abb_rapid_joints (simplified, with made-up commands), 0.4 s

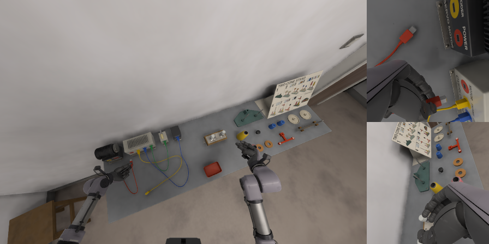R joints -30 15 133 0 -55 120, 391 -307 286, 73 53 -43, 27 -80 -53, 22, tips 15 28 124, 22 66 125, 5 65 125, -11 40 66, -27 38 59. L joints -30 34 98 65 -43 117, 306 357 73, 65 -70 -29, 18 -23 96, 6, tips 15 -36 124, 21 -56 126, 5 -57 125, -12 -43 56, -28 -40 50. Torso joints 627. Base. Head 0 65. Camera 220 0 938, 42 0 -91, 0 -100 0
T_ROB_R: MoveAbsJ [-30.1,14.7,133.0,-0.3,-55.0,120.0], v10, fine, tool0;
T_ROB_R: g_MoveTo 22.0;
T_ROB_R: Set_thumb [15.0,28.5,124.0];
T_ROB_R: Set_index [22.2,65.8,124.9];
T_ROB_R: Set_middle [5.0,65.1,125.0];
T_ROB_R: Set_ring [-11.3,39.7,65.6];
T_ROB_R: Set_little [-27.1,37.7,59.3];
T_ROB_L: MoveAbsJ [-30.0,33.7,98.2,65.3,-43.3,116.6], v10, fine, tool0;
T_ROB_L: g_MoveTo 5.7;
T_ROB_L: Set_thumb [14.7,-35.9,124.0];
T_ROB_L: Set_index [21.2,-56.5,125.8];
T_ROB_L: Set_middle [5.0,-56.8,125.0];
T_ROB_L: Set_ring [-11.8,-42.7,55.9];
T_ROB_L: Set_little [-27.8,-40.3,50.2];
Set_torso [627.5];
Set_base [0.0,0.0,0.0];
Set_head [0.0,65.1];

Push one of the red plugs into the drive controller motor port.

T_ROB_R: MoveAbsJ [-30.2,14.7,133.0,-0.2,-54.9,120.1], v10, fine, tool0;
T_ROB_R: g_MoveTo 21.7;
T_ROB_R: Set_thumb [15.0,27.8,124.0];
T_ROB_R: Set_index [22.1,66.2,125.2];
T_ROB_R: Set_middle [5.0,65.0,125.1];
T_ROB_R: Set_ring [-11.5,39.8,65.4];
T_ROB_R: Set_little [-27.4,37.8,58.6];
T_ROB_L: MoveAbsJ [-20.7,32.2,82.2,86.3,-46.1,95.8], v300, fine, tool0;
T_ROB_L: g_MoveTo 0.0;
T_ROB_L: Set_thumb [20.6,-71.5,105.1];
T_ROB_L: Set_index [19.2,-35.5,115.8];
T_ROB_L: Set_middle [5.0,-39.9,115.9];
T_ROB_L: Set_ring [-11.7,-42.8,55.9];
T_ROB_L: Set_little [-27.6,-40.3,50.1];
Set_head [-0.1,65.1];
